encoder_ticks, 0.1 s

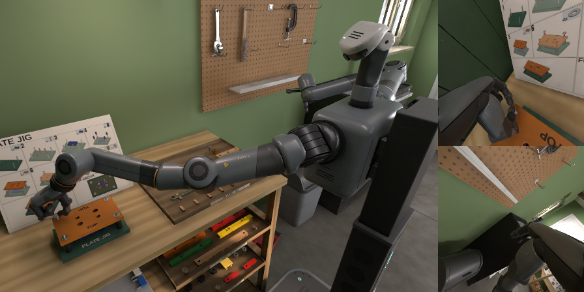R joints 48 105 -61 133 44 -98 105, 474 -470 179, -5 -36 -93, 49 -82 29, 96, tips 17 -13 122, 29 106 123, 6 107 125, -18 107 121. L joints 42 60 -5 35 32 -61 30, 568 774 84, 0 0 -100, -54 -84 0, 5, tips 17 -30 108, 25 -59 108, 6 -45 65, -13 -42 58. Torso joints 665. Base. Camera -226 828 687, 64 -59 -49, -67 -74 1
2598,3239,1356,3566,2548,938,3246,96,17,-13,122,29,106,123,6,107,125,-18,107,121,2524,2730,1989,2448,2409,1357,2393,5,17,-30,108,25,-59,108,6,-45,65,-13,-42,58,665,0,0,2048

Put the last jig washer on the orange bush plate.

2598,3239,1356,3565,2548,938,3245,96,17,-13,122,29,106,124,6,107,125,-18,107,121,2526,2726,1986,2439,2408,1365,2392,0,18,-34,106,25,-55,106,6,-45,65,-13,-42,58,665,0,0,2048
